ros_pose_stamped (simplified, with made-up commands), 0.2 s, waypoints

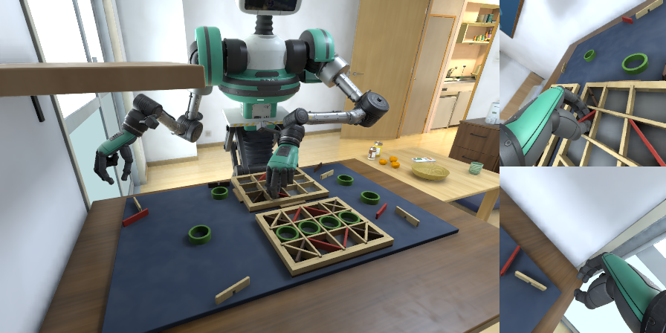R 311 -505 76, 4 -7 -100, 38 -92 8, 19, tips 15 30 124, 24 64 125, 6 64 126, -10 40 66, -21 40 59. L 433 -69 36, 10 -3 -99, -77 63 -10, 9, tips 15 -34 124, 24 -58 125, 7 -59 125, -10 -43 56, -22 -41 51. Base. Camera 1014 -281 384, -89 21 -40, 23 97 -1
right_pose: {position: {x: 0.3114, y: -0.5054, z: 0.0756}, orientation: {x: 0.980, y: 0.197, z: 0.010, w: 0.040}}
right_gripper: {position: 0.0188}
right_thumb: {thumb_x: 0.0147, thumb_y: 0.0303, thumb_z: 0.1240}
right_index: {index_x: 0.0235, index_y: 0.0638, index_z: 0.1252}
right_middle: {middle_x: 0.0060, middle_y: 0.0643, middle_z: 0.1255}
right_ring: {ring_x: -0.0103, ring_y: 0.0399, ring_z: 0.0659}
right_little: {little_x: -0.0212, little_y: 0.0395, little_z: 0.0591}
left_pose: {position: {x: 0.4332, y: -0.0689, z: 0.0358}, orientation: {x: -0.427, y: 0.903, z: -0.036, w: 0.036}}
left_gripper: {position: 0.0090}
left_thumb: {thumb_x: 0.0152, thumb_y: -0.0342, thumb_z: 0.1240}
left_index: {index_x: 0.0236, index_y: -0.0577, index_z: 0.1251}
left_middle: {middle_x: 0.0071, middle_y: -0.0588, middle_z: 0.1252}
left_ring: {ring_x: -0.0104, ring_y: -0.0426, ring_z: 0.0562}
left_little: {little_x: -0.0221, little_y: -0.0408, little_z: 0.0514}
base: {forward: 0.0000, left: 0.0000, turn_left: 0.000}

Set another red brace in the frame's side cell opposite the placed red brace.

right_pose: {position: {x: 0.3113, y: -0.5048, z: 0.0748}, orientation: {x: 0.979, y: 0.201, z: 0.008, w: 0.040}}
right_gripper: {position: 0.0203}
right_thumb: {thumb_x: 0.0148, thumb_y: 0.0300, thumb_z: 0.1240}
right_index: {index_x: 0.0233, index_y: 0.0638, index_z: 0.1252}
right_middle: {middle_x: 0.0059, middle_y: 0.0645, middle_z: 0.1247}
right_ring: {ring_x: -0.0104, ring_y: 0.0398, ring_z: 0.0658}
right_little: {little_x: -0.0218, little_y: 0.0395, little_z: 0.0594}
left_pose: {position: {x: 0.4334, y: -0.0690, z: 0.0373}, orientation: {x: -0.426, y: 0.903, z: -0.036, w: 0.036}}
left_gripper: {position: 0.0128}
left_thumb: {thumb_x: 0.0152, thumb_y: -0.0333, thumb_z: 0.1243}
left_index: {index_x: 0.0238, index_y: -0.0615, index_z: 0.1254}
left_middle: {middle_x: 0.0071, middle_y: -0.0615, middle_z: 0.1249}
left_ring: {ring_x: -0.0104, ring_y: -0.0411, ring_z: 0.0613}
left_little: {little_x: -0.0211, little_y: -0.0392, little_z: 0.0560}
base: {forward: 0.0004, left: 0.0003, turn_left: 0.000}
